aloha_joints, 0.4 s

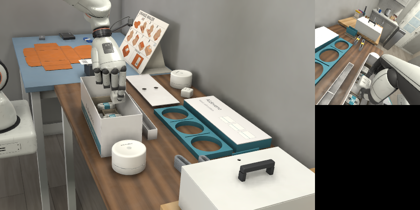R joints -10 -5 127 -54 75 100, 477 -30 159, 11 14 -98, -5 -99 -15, 24, tips 21 35 176, 21 97 178, 9 64 89, -15 61 79, -31 59 73. Torso joints 472. Base. Camera 119 -1203 655, 37 84 -41, 92 -38 5
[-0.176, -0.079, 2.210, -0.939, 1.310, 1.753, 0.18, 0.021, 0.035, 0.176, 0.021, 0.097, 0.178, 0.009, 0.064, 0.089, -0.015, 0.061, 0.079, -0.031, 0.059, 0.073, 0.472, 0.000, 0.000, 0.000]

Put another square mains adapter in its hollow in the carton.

[-0.173, 0.034, 2.293, -0.940, 1.101, 1.949, 0.06, 0.022, 0.050, 0.173, 0.023, 0.083, 0.175, 0.009, 0.064, 0.089, -0.014, 0.061, 0.079, -0.030, 0.059, 0.073, 0.473, 0.000, 0.000, 0.000]
